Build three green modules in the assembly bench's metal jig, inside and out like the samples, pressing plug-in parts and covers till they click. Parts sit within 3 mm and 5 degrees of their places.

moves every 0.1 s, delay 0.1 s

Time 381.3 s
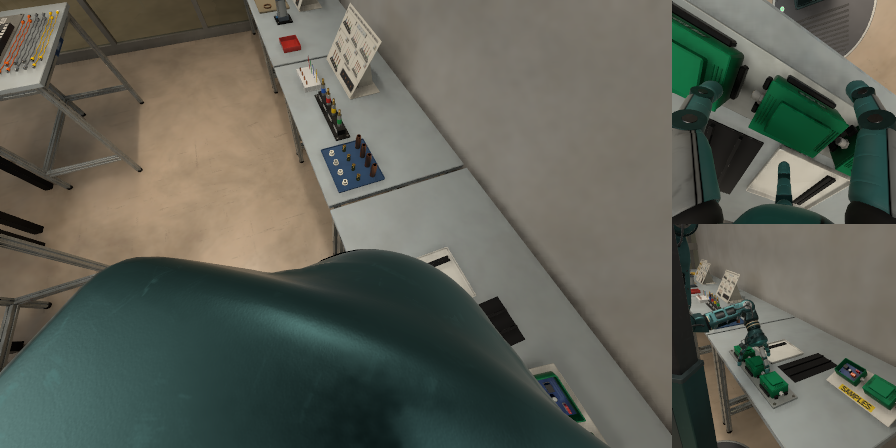C564 R565696244505600496467505594148t500416652i573542653m427542653e495643239

R500480500t500499500
R500480500
R500472500
R501466501
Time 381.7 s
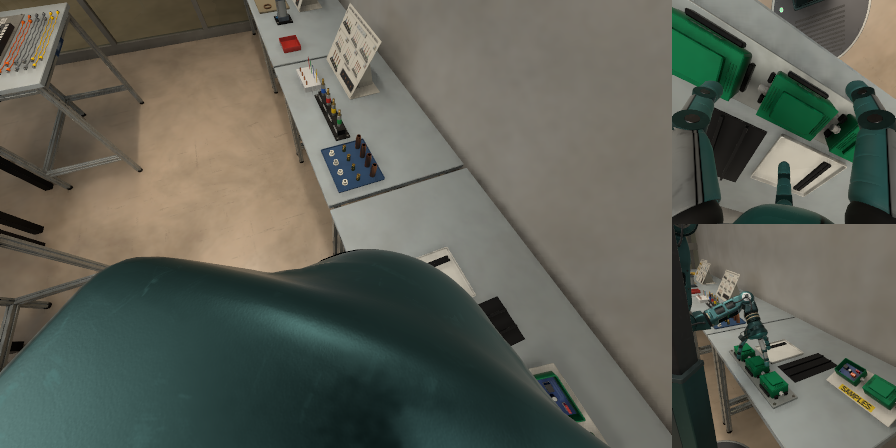C564 R565687244505600497467504594148t500416653i573542653m427542653e496643239

R501471501
R500481500
hold
R500498500
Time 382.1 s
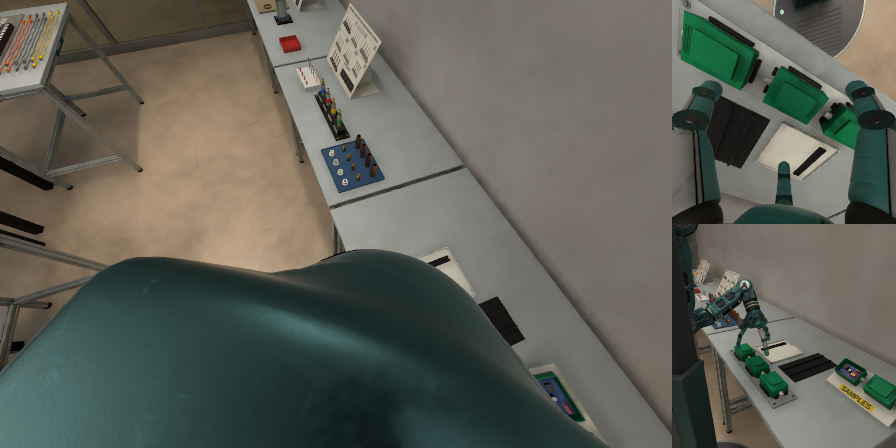C564 R565675244505600497467504594148t500415652i573542653m427542653e499643241

hold
hold
hold
hold
